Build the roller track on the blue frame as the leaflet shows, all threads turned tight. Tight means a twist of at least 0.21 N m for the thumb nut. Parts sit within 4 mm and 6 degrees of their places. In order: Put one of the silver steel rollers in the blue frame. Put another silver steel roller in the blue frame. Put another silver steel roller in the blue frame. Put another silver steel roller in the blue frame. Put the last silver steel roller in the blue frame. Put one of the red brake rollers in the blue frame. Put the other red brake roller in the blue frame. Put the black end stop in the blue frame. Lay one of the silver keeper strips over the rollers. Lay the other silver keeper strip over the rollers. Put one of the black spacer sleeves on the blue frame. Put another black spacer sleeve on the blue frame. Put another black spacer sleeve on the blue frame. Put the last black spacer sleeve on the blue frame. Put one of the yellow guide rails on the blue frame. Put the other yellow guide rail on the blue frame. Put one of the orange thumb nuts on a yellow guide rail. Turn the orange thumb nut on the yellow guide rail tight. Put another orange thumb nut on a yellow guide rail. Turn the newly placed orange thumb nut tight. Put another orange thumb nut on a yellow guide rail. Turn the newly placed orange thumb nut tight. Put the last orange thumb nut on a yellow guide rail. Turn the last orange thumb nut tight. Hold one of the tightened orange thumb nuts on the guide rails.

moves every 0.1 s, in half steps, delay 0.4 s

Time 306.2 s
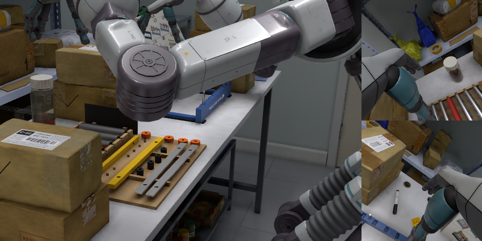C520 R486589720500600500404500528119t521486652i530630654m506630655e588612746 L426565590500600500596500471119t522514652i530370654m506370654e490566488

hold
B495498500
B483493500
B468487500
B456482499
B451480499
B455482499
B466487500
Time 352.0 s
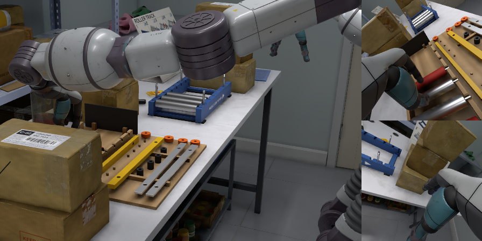C520 R615610756500600500419500559119t521486652i530630654m506630655e725600687 L432630578500600500466500406018t521469653i523415655m509446593e518552511

L498524499
L496544498
L496548498
L498538499501498503500
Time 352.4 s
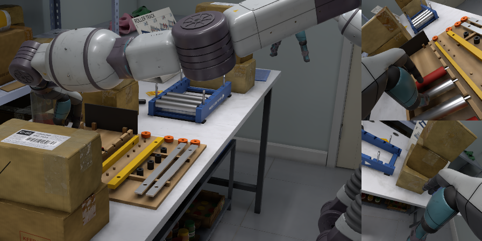C520 R615610756500600500419500559119t521486652i530630654m506630655e725600687 L432630578500600500466500406018t522469653i523415655m509446593e518552511

L500528500
L503520499
L499514502500500500500
L499516502
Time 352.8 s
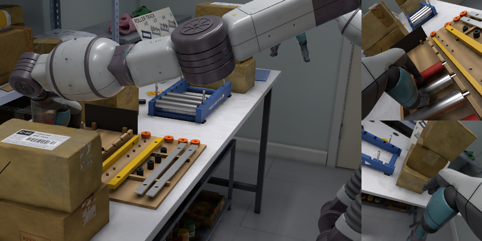C520 R615610756500600500419500559119t521486652i530630654m506630655e725600687 L431638578500600500467500406017t522468653i523416655m509446593e517555515

L500514500i499498500
Li499496501
Li499495501
Lt500502500i499495501
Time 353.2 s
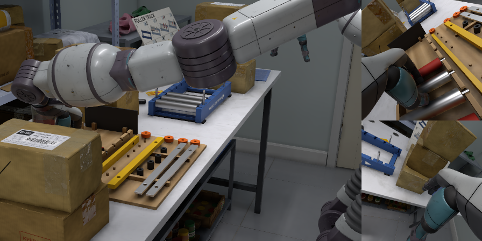C520 R615610756500600500419500559119t521486652i530630654m506630655e725600687 L431641578499600501467500406014t522467653i524419654m509446593e518557516

Li499495500
Lt500498500i500502500
Lt501492498i501508498m500500497
Lt501486497i502513497m500501496
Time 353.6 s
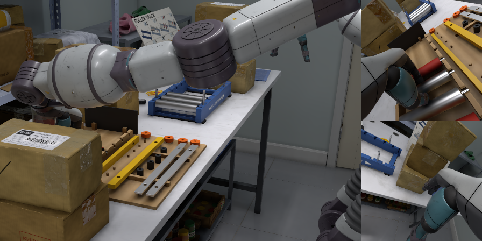C520 R615610756500600500419500559119t521486652i530630654m506630655e725600687 L431642578499600501467501406014t521466653i523419655m509446593e518558516

Lt501485496i502513496
L501504503m500500496
L501492503m500500496
L499478502m500500496e497484487
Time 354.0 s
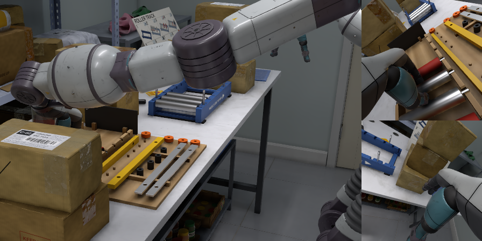C520 R615610756500600500419500559119t521486652i530630654m506630655e725600687 L431642578499600501467501406012t521466653i523420654m509446591e518558516

L500462500m500500496
L500444500
L504424502m500500496
L509410509
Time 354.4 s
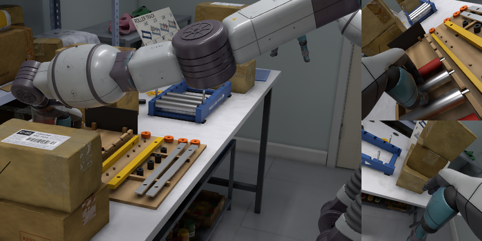C520 R615610756500600500419500559119t521486652i530630654m506630655e725600687 L431641578500600500467500406011t521465653i523421654m509447586e518557515

L524406528e504462462
L544422551m500499498e505470464
L562450572e507486472
L572482584501502498500e509504482
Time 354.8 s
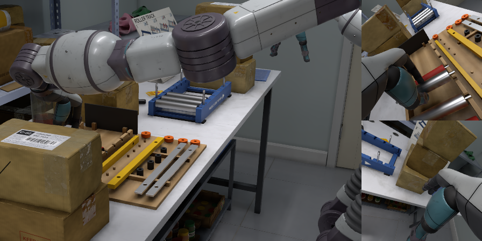C520 R615610756500600500419500559119t521486652i530630654m506630655e725600687 L431629578499600500467500406011t521465653i523420654m509446582e518553511

L575494590t502485497m500498499e506510492
L574498589e504510497
L575498587
L576500588501500498500
